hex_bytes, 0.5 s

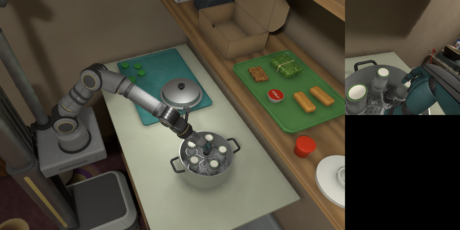R 119 970 665, 25 93 28, 75 0 -66, 40, tips 13 3 104, 12 75 105, 5 36 62. Base. Camera 1952, 0 76 65, 100 1 0

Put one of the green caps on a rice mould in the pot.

9212338D882D7CF762814800800800800800800800800800800800800
